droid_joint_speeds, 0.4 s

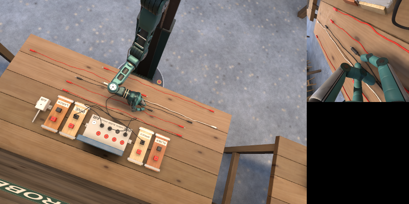R joints 13 7 77 82 -102 82, 404 135 35, 1 70 -72, 0 -72 -70, 25, tips 0 30 107, 14 8 153, -14 8 153. Torso joints 757. Base. Camera 728 119 1194, -31 5 -95, -34 93 16

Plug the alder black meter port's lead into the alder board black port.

[-0.15, 0.00, -0.05, 0.00, 0.16, -0.02, 0.83, 0.000, 0.000, 0.000, 0.000, 0.000, 0.000, 0.000, 0.000, 0.000, 0.000, 0.000, 0.000, 0.000]
